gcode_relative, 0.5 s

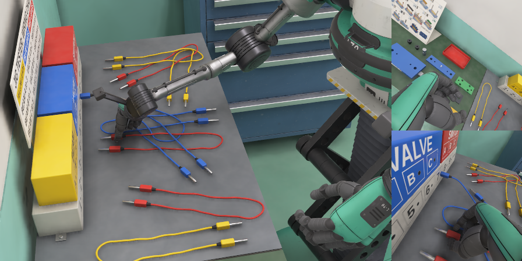R 553 -378 15, 35 -11 -93, -35 -94 -3, 8, tips 15 31 124, 15 64 125, 6 43 74, -10 40 66, -21 39 60. L 421 304 318, 14 -81 -57, -81 -42 40, 25, tips 15 -26 124, 21 -67 126, 4 -67 125, -12 -68 122, -27 -69 109. Base. Camera 804 770 939, -30 -72 -62, -91 41 -3

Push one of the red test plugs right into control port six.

T1 G91 G1 X0.0 Y0.0 Z0.0 A0.0 B0.0 C0.0 S0.0
T1 M100 (thumb) 0.2 5.2 0.1
T1 M100 (index) 0.5 -5.5 0.8
T2 G91 G1 X0.0 Y0.0 Z0.0 A0.0 B0.0 C0.0 S25.6
